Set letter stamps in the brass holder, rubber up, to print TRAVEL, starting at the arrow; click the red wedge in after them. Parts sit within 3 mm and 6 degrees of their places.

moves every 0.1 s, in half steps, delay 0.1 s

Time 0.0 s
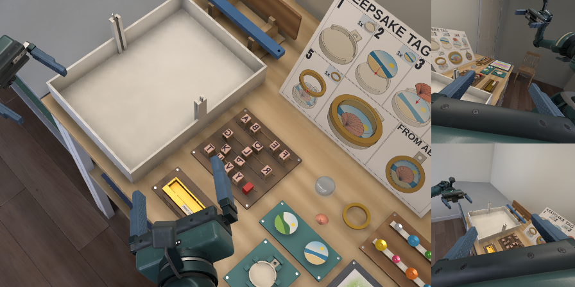C563 R489668324486529595587457526110e532689217 L425710381585507447447501415110e335730354

hold
B502498503
B507492510
B514484519
B520477528
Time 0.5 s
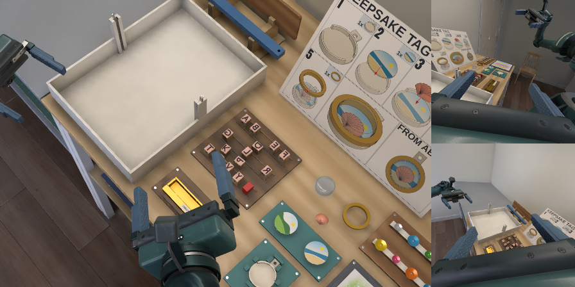C563 R490668326485529594586457527110e534689219 L425710382586507449449501414110e335730353

B524473534
B527470538
B527470538
B526471536
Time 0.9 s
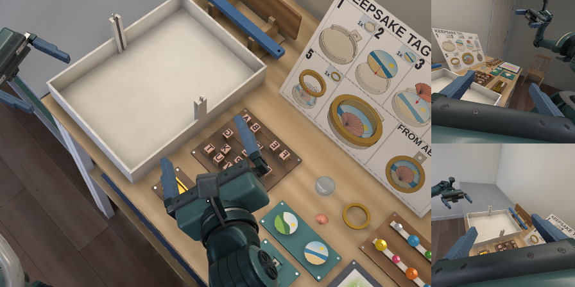C563 R498668340475529592583457536110e551689236 L428710389591507458458501409110e340730351

B521475530
B516481523
B510489514
hold
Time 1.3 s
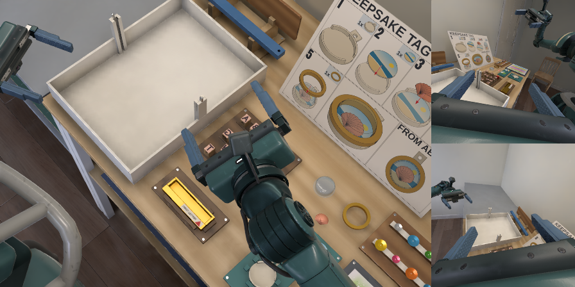C563 R503668350467529590580457543110e567689255 L430710394594507466465501406110e346730348

hold
hold
hold
hold
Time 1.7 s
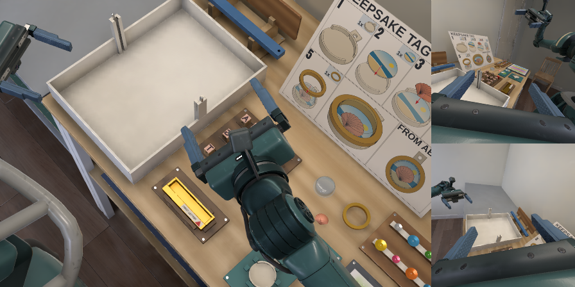C563 R503668351467529590579457543110e568689256 L429710394594507466466501406110e346730348

hold
hold
R503504505498500501500
R510522520492498503500
R520552542483494507500
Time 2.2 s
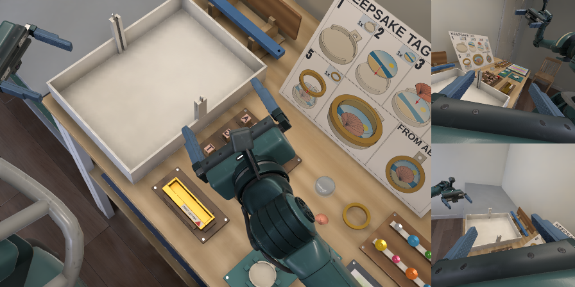C563 R504668352467529590579457543110e568689256 L429710394594507466466501406110e346730348

R531590564477492512500e499532526
R535630576469490512500e498542531
R531672574462488512500e494554539
R522698561462488512500e488562535
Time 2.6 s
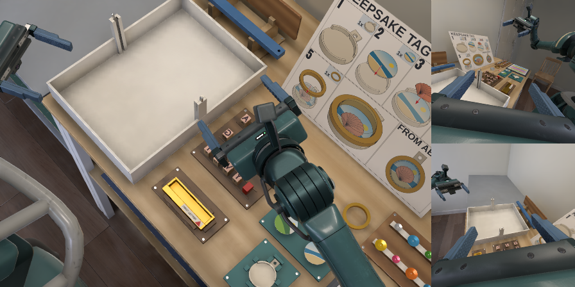C563 R509682362460539583579469552110e568697263 L429710394594507466466501406110e346730348

R509708540464488508500e485562530
R498698518467488506500e484554526
R491658501474492504500e486542518
R491602494484494502500e490528510
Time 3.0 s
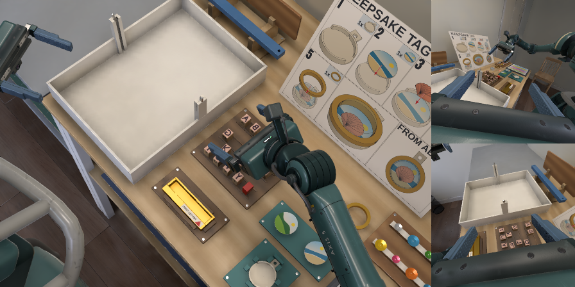C563 R512729374448557563575494566110e565710270 L429710394594507466466501406110e346730348

R495546496
R499512498497500500500
hold
hold
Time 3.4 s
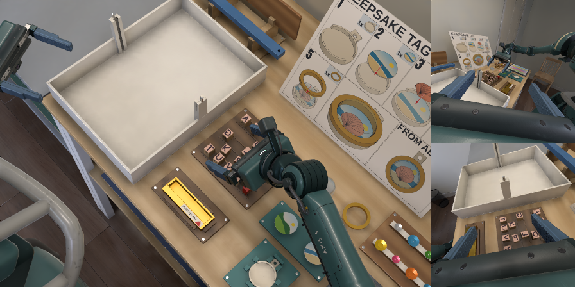C563 R511743374446561557573500568110e563714271 L429710394594507466466501406110e346730348

hold
hold
R488532511500500500460
R473560524500500500460
R455562537500500500460
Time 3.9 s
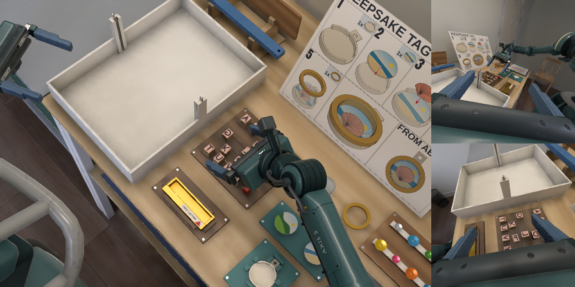C563 R511743374446562558573500568110e563715272 L429710394594507466466501406110e346730348

R447546546
R454532538502500499500
R470520524
R485510510500502500460
